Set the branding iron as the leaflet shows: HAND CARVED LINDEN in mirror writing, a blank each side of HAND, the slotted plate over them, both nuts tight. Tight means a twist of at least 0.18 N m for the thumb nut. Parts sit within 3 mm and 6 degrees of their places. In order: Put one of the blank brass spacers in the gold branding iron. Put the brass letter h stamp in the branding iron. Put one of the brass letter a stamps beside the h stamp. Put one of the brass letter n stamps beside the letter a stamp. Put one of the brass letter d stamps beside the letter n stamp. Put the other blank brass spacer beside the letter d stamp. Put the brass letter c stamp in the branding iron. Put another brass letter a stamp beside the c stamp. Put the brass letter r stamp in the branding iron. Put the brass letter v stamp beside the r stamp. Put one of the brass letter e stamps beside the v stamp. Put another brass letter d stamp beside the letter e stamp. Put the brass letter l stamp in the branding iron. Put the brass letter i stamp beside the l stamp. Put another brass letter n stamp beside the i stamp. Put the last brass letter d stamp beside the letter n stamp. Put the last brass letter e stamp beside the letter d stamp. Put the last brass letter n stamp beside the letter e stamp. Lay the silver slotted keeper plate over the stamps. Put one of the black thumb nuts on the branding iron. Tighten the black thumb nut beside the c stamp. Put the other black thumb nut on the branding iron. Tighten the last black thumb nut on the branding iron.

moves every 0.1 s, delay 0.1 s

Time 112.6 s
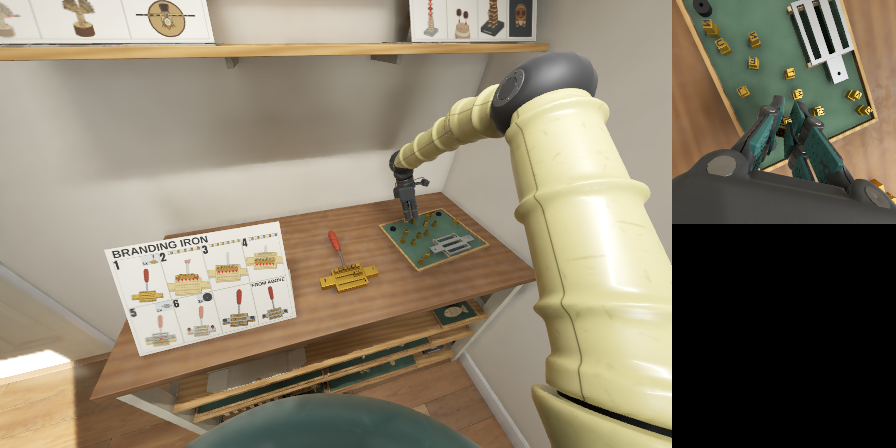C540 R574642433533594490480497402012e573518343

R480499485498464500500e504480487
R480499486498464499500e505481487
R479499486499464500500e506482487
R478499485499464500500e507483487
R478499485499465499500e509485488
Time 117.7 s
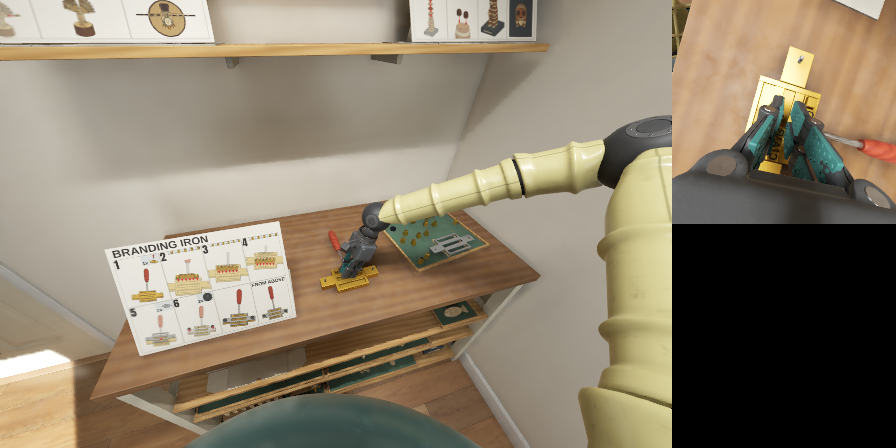C540 R508655372467594489470500595012e619537334

R500500500
hold
hold
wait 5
R500500500500500500514
R500500500500500500507
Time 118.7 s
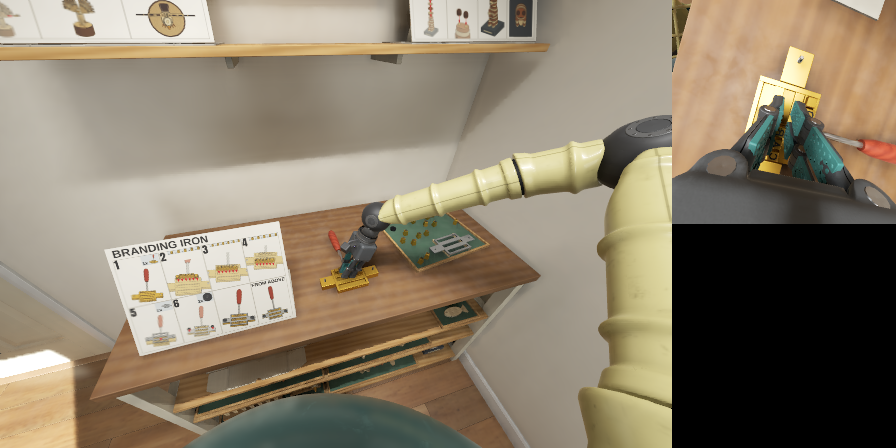C540 R508655372467594489470500595012e619537334

hold
hold
hold
hold
hold
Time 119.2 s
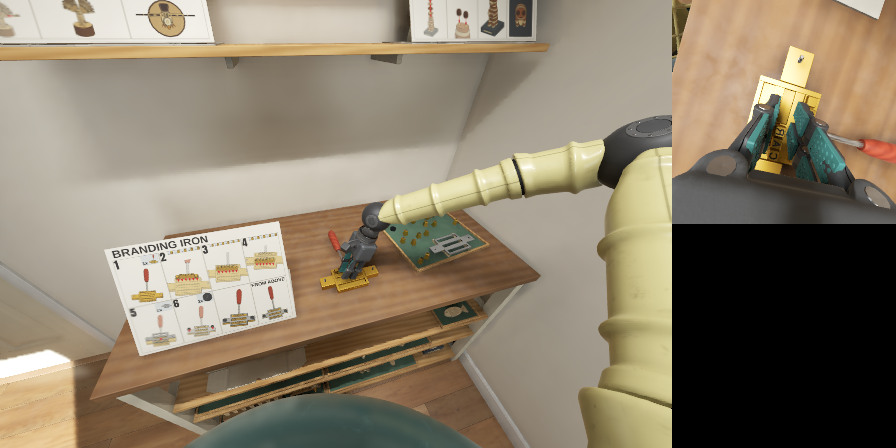C540 R508655372467594489470500595019e619537334

hold
R499497500
R499489500
R503480501500499500500
R518475504499495501500
R534477509499491502500
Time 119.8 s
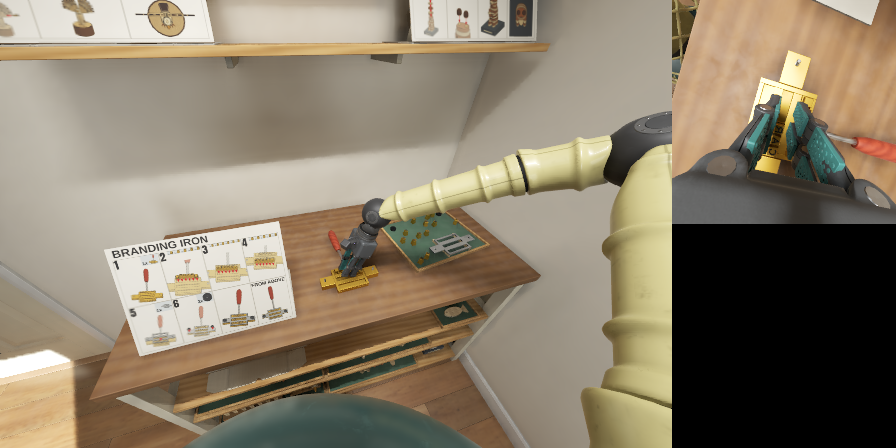C540 R508651372467594489469500595019e620535333

R548484513498487503500e542521477
R557490515497484504500
R560495516497481505500
R560497517497480505500
R560499517496480504500e520524489
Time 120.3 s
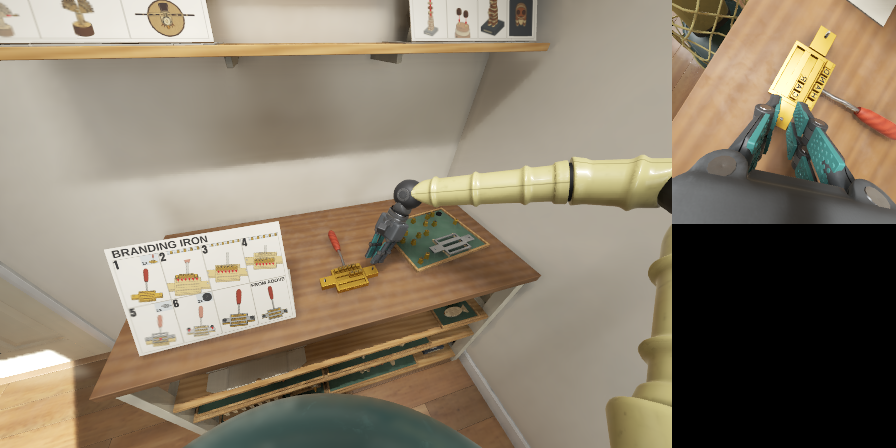C540 R534642379465591478446500584019e639544321

R561500518496479503500e514521493
R561502518496480503500e508517497
R559504517496482502500e504514500
R553504516496484502500
R545506514497487501500
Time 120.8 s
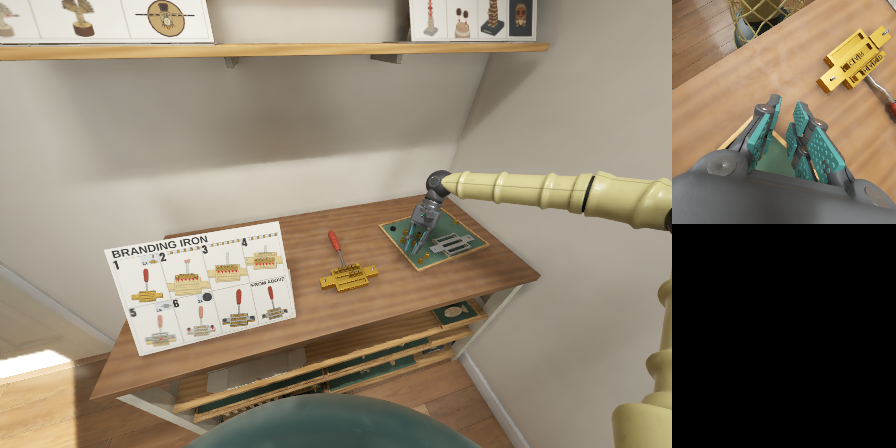C540 R567642389470587460420500560019e647554317

R535510511498491500500
R524514507499495500500
R512515504
R503512502500499499500
R499506500
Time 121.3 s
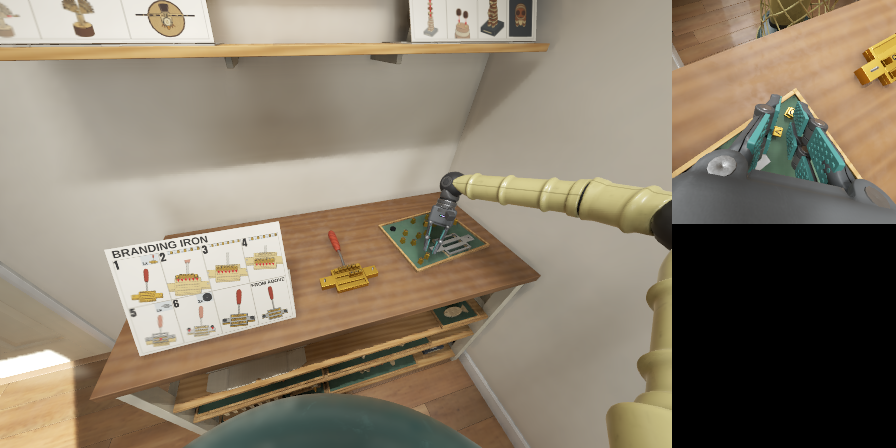C540 R583648394474584453412499548019e647559318

hold
hold
hold
hold
hold
hold
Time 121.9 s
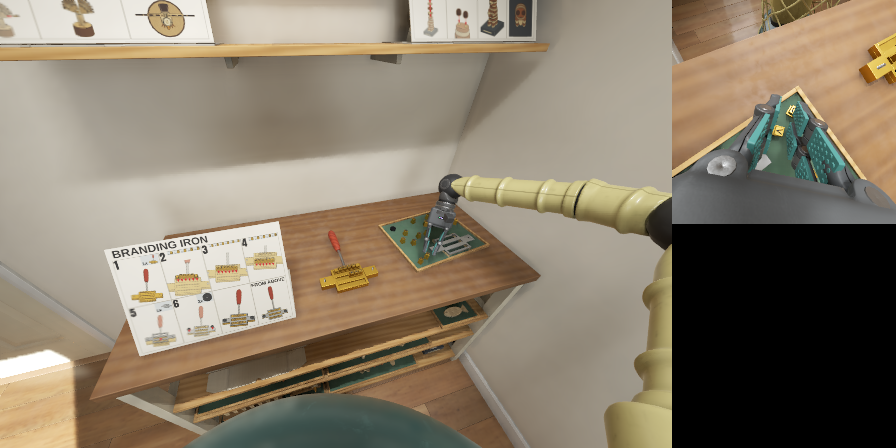C540 R583650394475585453412500547019e646559319

R498507499
R497514499500501500500
R497514500e500510502
R499510500
R500505500
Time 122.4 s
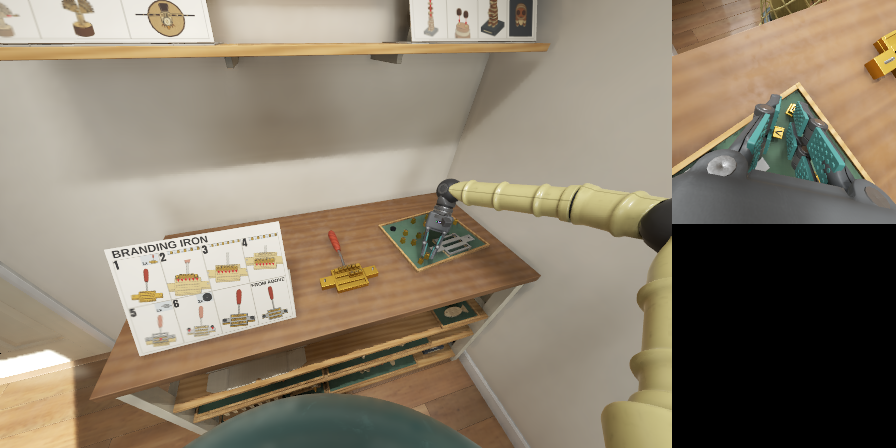C540 R583655394475584453412500548019e646562320

R499501499501500500481
hold
hold
R500500500
R500498500
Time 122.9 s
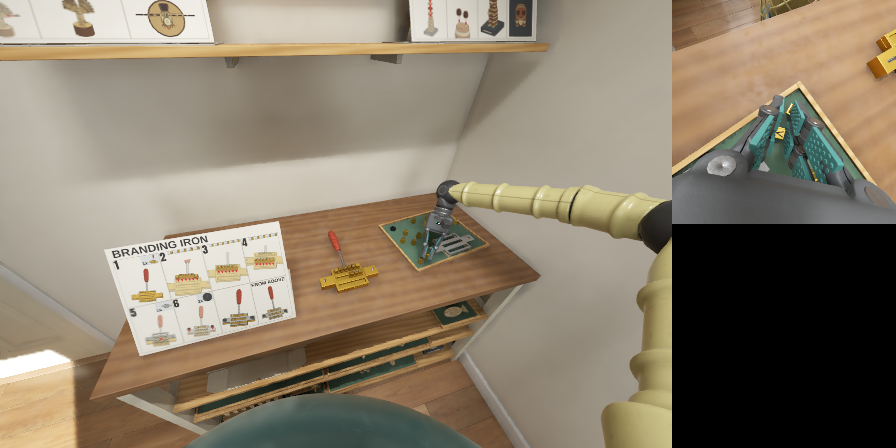C540 R583655394474585454412500548012e646562320

R499490500
R497480499
R486472496500504500500
R472469491501508501500
R456476486501511502500e505490492
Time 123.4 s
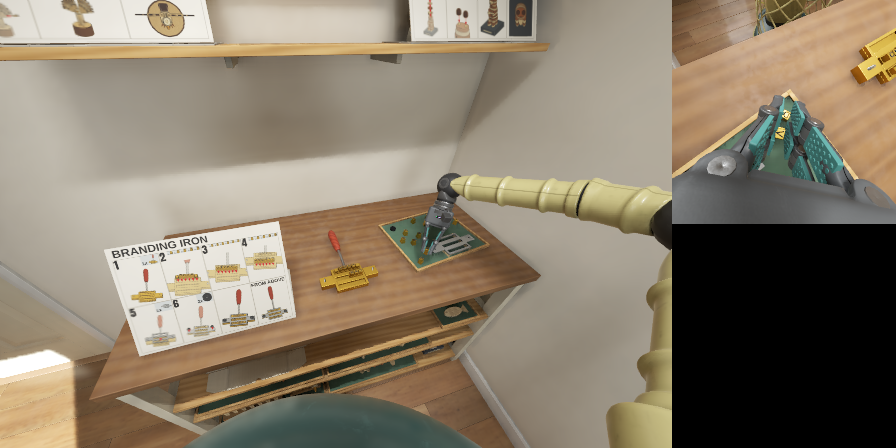C540 R579647393473585455414500552012e647559318

R444485483502515504500e505495493
R438493481502518504500e504495494
R437495481503520504500e503495495
R437498481504520504500e501494497
R437499480504521504500e498492500
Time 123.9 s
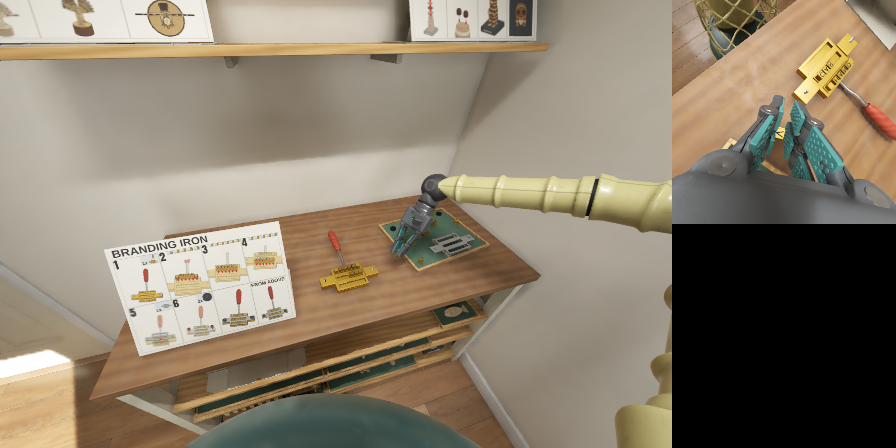C540 R548640383457585470434493574012e648554315

R436500480504521504500e493488504
R438500481504519503500e486483509
R442502482504516502500e479480514
R447502484503513502500
R456505487502510502500
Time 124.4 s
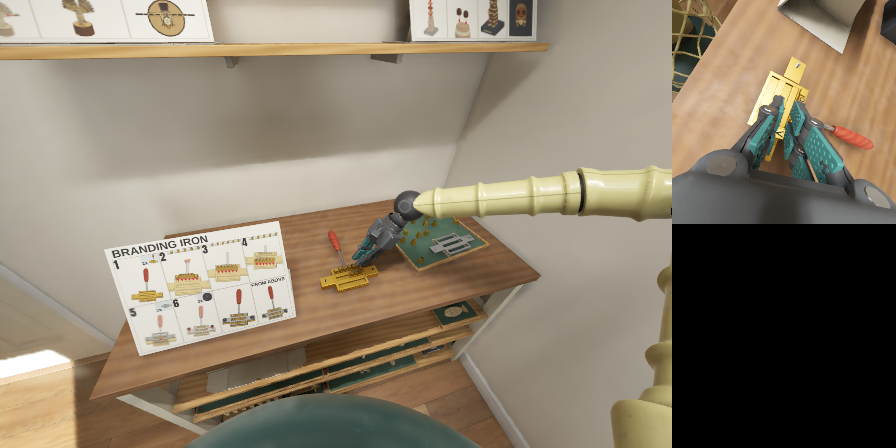C540 R516641373447584492462485591012e642545319

R467507490502507501500
R482510494
R494511498
R499508500
R500503500
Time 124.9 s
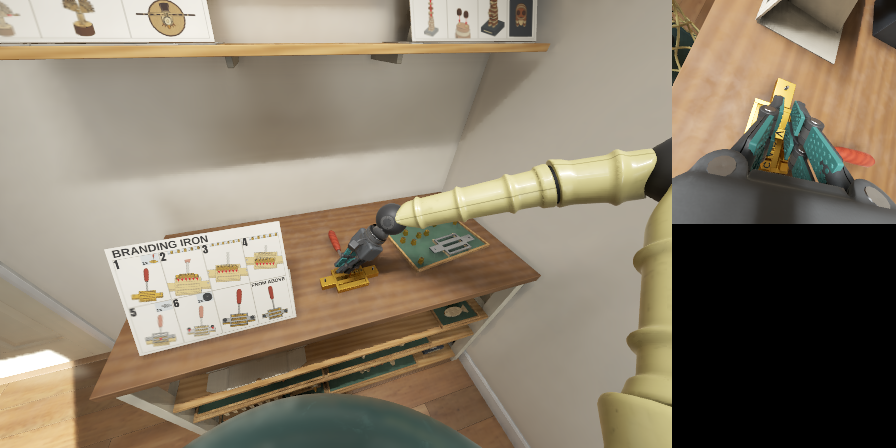C540 R504646369445584498470483594012e631538326

hold
hold
hold
hold
hold
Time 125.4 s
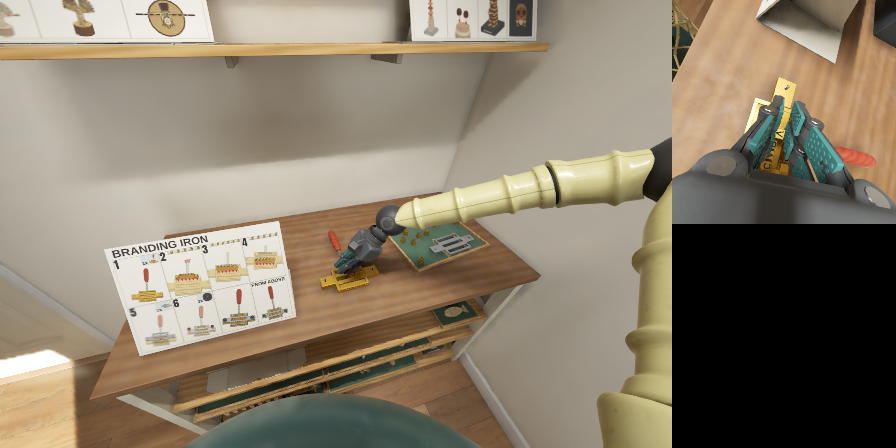C540 R504646369445584498470483594012e631539326

hold
R500505501
R500510502500500501500
R500512501
R500510500
R500509499
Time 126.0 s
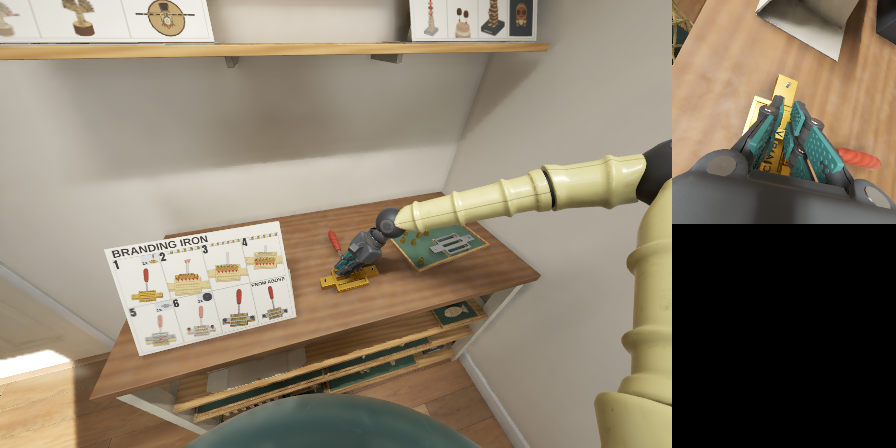C540 R504649369444583498470482594012e631541327

R500508500
R501505500
R503503499499500499500
R502502501495500498500
R501502503490500497500
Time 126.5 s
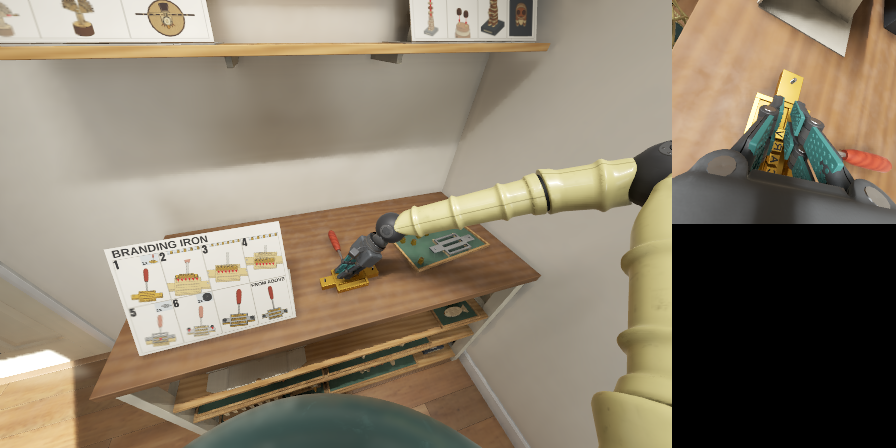C540 R505653369445583497470483594012e630542328

R501503505488500496500
R500504504491500496500e495511508
R501502502495500498500e496507505
R501501501
hold
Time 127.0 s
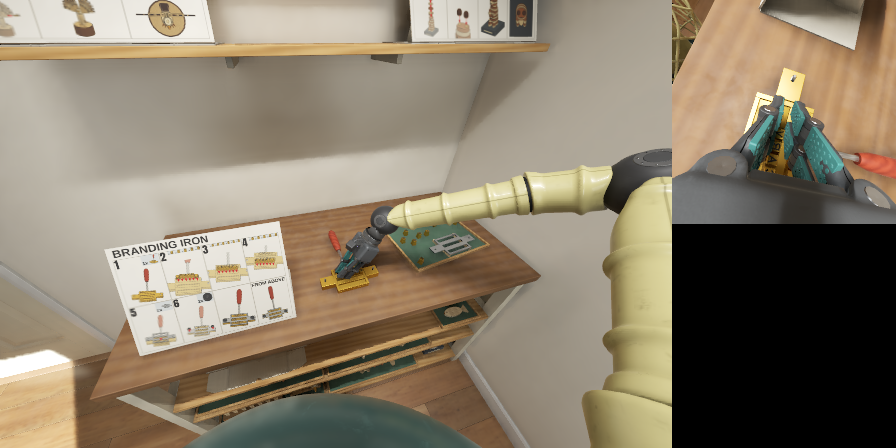C540 R504654371449584484469500595012e628549332

hold
R500500500500500500500
hold
hold
hold
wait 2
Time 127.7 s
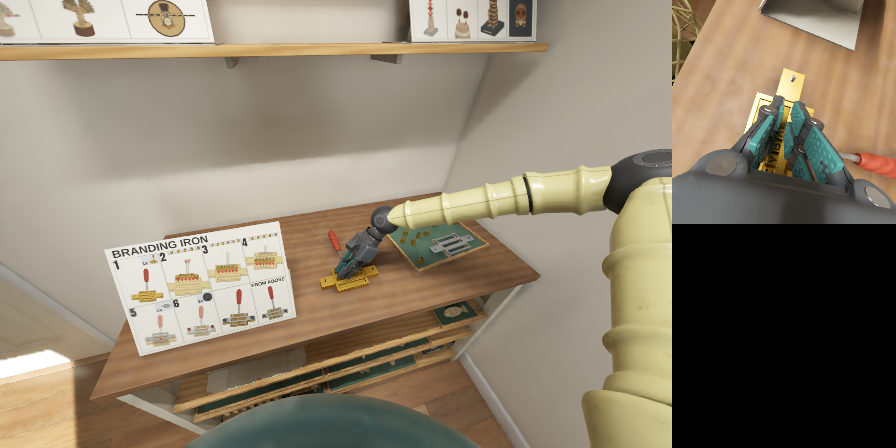C540 R504654371448584483469500595012e628549332

hold
hold
R500500500500500500514
R500500500500500500507
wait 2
R499497500
R499488500
